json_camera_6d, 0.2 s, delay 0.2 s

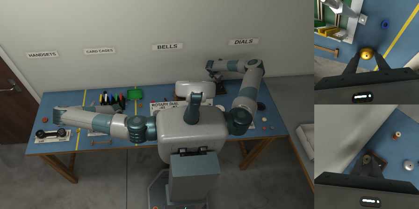R 501 -208 1778, 44 27 86, 56 67 -49, 29. L -231 221 1574, 12 70 71, 83 -46 31, 57. Base. Camera 1421, -2 -58 -81
{"right": {"position": [0.501, -0.208, 1.778], "rotation": [0.706, -0.695, -0.139, 0.558, 0.666, -0.495], "gripper": 0.029}, "left": {"position": [-0.231, 0.221, 1.574], "rotation": [-0.546, -0.546, 0.636, 0.829, -0.463, 0.314], "gripper": 0.057}, "base": [0.000, 0.000, 0.000]}

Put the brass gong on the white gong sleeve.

{"right": {"position": [0.501, -0.205, 1.782], "rotation": [0.705, -0.695, -0.139, 0.559, 0.666, -0.495], "gripper": 0.000}, "left": {"position": [-0.231, 0.220, 1.574], "rotation": [-0.545, -0.546, 0.636, 0.829, -0.463, 0.313], "gripper": 0.047}, "base": [0.000, 0.000, 0.000]}
